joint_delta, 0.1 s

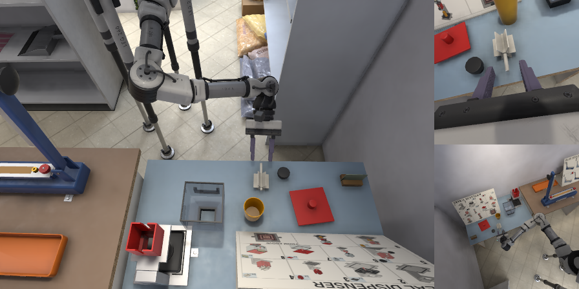R joints 44 83 -110 111 28 -96 -64, 802 -33 786, 59 -53 -61, -67 -74 -1, 46. Torso joints 605. Base. Camera 1046 -357 1525, -43 28 -86, 61 79 -5

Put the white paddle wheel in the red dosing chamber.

R503491487466486535493487
